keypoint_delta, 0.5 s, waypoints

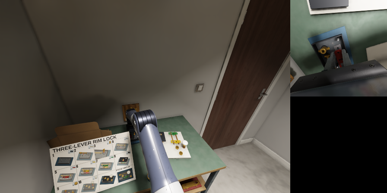R -104 714 647, 0 100 -1, 25 -1 -97, 23. Base. Camera 776, 0 47 88, 100 0 0

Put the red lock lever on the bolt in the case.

R502502501502499488496500511 B500500500
